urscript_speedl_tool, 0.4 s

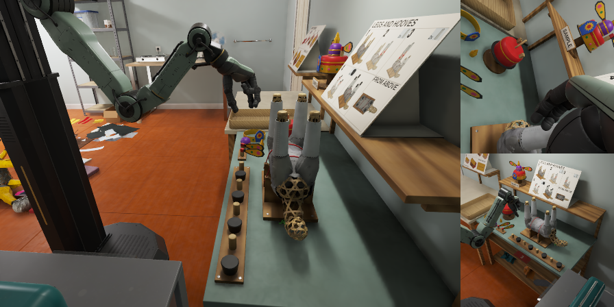R 42 233 877, 23 94 -26, 77 -1 64, 64, tips 19 15 149, 30 97 150, 8 98 150, -14 48 79. Base. Camera 544, -1 43 90, 100 3 0

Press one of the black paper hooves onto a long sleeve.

speedl(in_tool([0.097, -0.019, 0.221, -0.02, 0.00, -0.04]), a=5)
rq_move(113)
set_thumb([0.000, 0.000, 0.000])
set_index([0.000, 0.000, 0.000])
set_middle([0.000, 0.000, 0.000])
set_ring([0.000, 0.000, 0.000])
set_base([0.000, 0.000, 0.000])
